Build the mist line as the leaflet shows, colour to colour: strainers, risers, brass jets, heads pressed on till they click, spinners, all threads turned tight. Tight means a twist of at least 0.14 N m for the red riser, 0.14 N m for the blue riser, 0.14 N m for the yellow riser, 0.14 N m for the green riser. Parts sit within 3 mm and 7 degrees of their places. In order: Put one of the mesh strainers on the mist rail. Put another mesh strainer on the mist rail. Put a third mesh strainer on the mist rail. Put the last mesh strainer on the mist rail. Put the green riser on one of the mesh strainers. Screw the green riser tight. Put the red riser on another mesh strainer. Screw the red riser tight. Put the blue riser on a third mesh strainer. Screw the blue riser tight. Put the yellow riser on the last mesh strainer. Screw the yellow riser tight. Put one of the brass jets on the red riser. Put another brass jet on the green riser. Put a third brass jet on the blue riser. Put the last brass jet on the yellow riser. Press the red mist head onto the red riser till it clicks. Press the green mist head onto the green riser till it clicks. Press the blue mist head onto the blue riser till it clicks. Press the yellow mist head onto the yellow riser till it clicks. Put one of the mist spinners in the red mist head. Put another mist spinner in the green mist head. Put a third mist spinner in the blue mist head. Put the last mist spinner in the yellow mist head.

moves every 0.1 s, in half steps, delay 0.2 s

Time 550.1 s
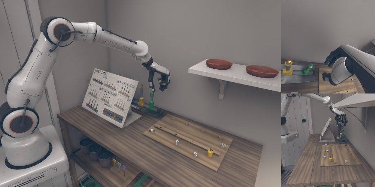C524 R535613498504600501591496542035t521538677i534595678m509594678r486557594l470555585e426520417

R556512412
R554512411500500498500
R552512411
R552512411500500498500
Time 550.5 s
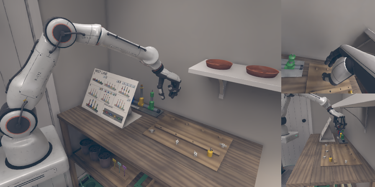C524 R547616479505600502591495542035t521538677i534595678m509594678r486557594l470555585e431520411

R552510411
R552510409500500498500
R552512409
R552512411
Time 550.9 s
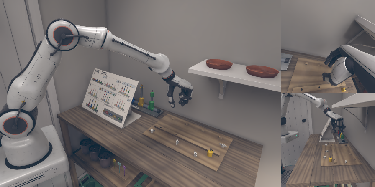C524 R557619462505600502590494542035t521538677i534595678m509594678r486557594l470555585e435521406

R552514411500502498500
R552516411
R550518410500500498500
R550518410
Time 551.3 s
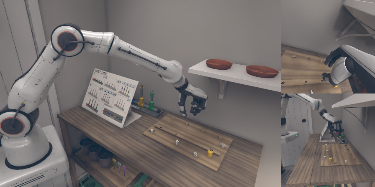C524 R570623440506600503590494542035t521538677i534595678m509594678r486557594l470555585e444527399

R549522412501500496500
R549526414
R546534418
R542540427
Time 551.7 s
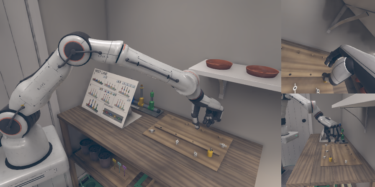C524 R582628421507600503590493543035t521538677i534595678m509594678r486557594l470555585e453534392

R526546452
R511542478
R501524496
hold
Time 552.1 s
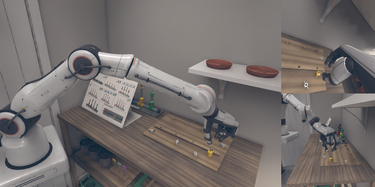C524 R589636408507600504590493543035t521538677i534595678m509594678r486557594l470555585e459541387

hold
hold
hold
hold
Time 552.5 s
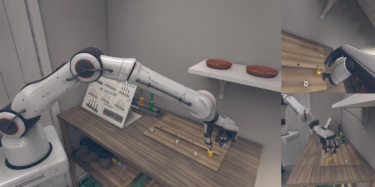C524 R590639407507600503590492542035t521538677i534595678m509594678r486557594l470555585e460542387

hold
R495496503
hold
R497498503
R498498502
hold
